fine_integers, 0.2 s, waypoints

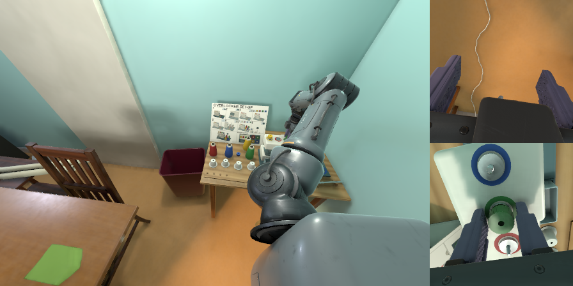R -244 -782 201, 0 0 -100, 6 100 0, 36. L 463 -7 9, 0 0 -100, 0 -100 0, 94. Base. Head -86 44. Camera 166 -82 798, 5 -72 -69, -100 -7 0
-24415,-78204,20071,1019,31397,20,3575,46314,-704,891,-31412,-1,0,9400,0,0,0,-15013,7652

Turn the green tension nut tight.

-24428,-78169,20040,-6118,30812,17,3575,46323,-713,901,-31415,-1,1,9400,-1,3,1,-15010,7652
